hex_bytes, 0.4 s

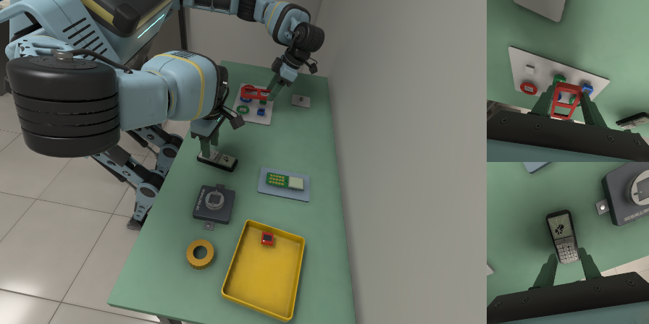R -49 504 495, 1 100 -1, -36 0 -93, 42. L 136 482 757, -37 93 3, -6 1 -100, 50. Base. Camera 1313, 6 75 66, 100 -9 0

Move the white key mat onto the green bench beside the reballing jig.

7EE7F08B08008008009EB800800800800800800995800800800
